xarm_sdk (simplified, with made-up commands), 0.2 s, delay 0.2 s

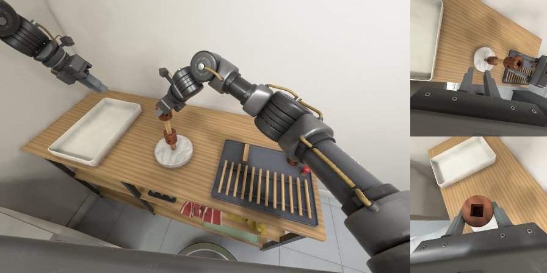R 608 215 301, 28 58 -76, 90 -44 0, 57. L 594 425 393, 27 -36 -89, -19 -93 32, 24. Base. Camera 127 5 727, 64 6 -77, 9 -100 0
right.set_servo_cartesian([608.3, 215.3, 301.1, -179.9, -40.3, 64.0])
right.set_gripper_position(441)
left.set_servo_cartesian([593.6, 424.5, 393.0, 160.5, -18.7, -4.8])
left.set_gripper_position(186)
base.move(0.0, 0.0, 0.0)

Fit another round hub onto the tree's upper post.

right.set_servo_cartesian([607.8, 216.6, 301.3, -180.0, -40.2, 64.1])
right.set_gripper_position(364)
left.set_servo_cartesian([593.2, 426.0, 392.5, 160.4, -18.8, -4.8])
